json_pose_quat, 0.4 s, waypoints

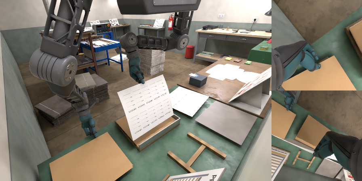R 40 61 1130, -85 5 -53, 52 -13 -85, 0, tips 15 38 125, 16 52 126, 7 44 66, -10 42 59. L 136 334 854, -82 4 -56, -57 -4 82, 7, tips 15 -31 124, 15 -62 125, 6 -44 75, -10 -40 66. Base. Camera -438 484 1465, 67 -53 -51, -64 -77 -4
{"right": {"position": [0.040, 0.061, 1.130], "rotation": [0.336, -0.665, -0.566, 0.353], "gripper": 0.000, "thumb": [0.015, 0.038, 0.125], "index": [0.016, 0.052, 0.126], "middle": [0.007, 0.044, 0.066], "ring": [-0.010, 0.042, 0.059]}, "left": {"position": [0.136, 0.334, 0.854], "rotation": [0.308, 0.632, -0.619, -0.350], "gripper": 0.007, "thumb": [0.015, -0.031, 0.124], "index": [0.015, -0.062, 0.125], "middle": [0.006, -0.044, 0.075], "ring": [-0.010, -0.040, 0.066]}, "base": [0.000, 0.000, 0.000]}

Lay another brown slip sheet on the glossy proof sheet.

{"right": {"position": [0.036, 0.044, 1.094], "rotation": [0.338, -0.661, -0.567, 0.356], "thumb": [0.015, 0.048, 0.122], "index": [0.018, 0.044, 0.123], "middle": [0.007, 0.044, 0.067]}, "left": {"position": [0.129, 0.336, 0.854], "rotation": [0.306, 0.631, -0.619, -0.352], "gripper": 0.000, "thumb": [0.015, -0.037, 0.124], "index": [0.016, -0.057, 0.125], "middle": [0.006, -0.044, 0.074], "ring": [-0.010, -0.040, 0.065]}}
